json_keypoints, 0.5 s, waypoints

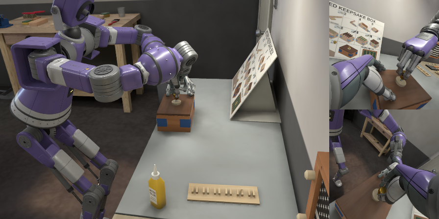R 513 -27 987, -2 3 -100, -37 93 4, 18, tips 15 28 124, 25 60 126, 6 62 126, -10 43 56. L 510 40 954, 7 -79 -61, -100 -4 -7, 77, tips 19 -3 127, 23 -92 127, 9 -98 125, -10 -40 62. Base. Camera 740 -1145 1507, -21 86 -46, 98 21 -6
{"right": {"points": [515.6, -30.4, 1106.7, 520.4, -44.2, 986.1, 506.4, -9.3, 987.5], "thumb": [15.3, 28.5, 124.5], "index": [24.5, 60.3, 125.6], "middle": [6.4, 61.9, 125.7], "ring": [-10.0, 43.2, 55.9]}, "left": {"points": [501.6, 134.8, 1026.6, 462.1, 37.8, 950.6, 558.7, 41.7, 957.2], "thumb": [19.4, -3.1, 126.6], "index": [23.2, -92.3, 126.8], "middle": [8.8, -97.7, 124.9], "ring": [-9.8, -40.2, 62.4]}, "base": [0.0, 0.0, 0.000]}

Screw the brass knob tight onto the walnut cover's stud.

{"right": {"points": [514.6, -28.4, 1100.0, 516.7, -36.9, 979.8, 507.9, -15.6, 980.3], "thumb": [16.2, 46.5, 119.4], "index": [22.6, 51.2, 122.6], "middle": [6.3, 53.4, 121.4], "ring": [-10.0, 43.3, 55.9]}, "left": {"points": [501.4, 134.2, 1022.0, 457.8, 37.5, 945.6, 561.1, 41.7, 951.6], "thumb": [15.5, 2.6, 125.5], "index": [23.2, -96.8, 126.2], "middle": [6.4, -97.0, 125.4], "ring": [-9.8, -41.2, 59.8]}}
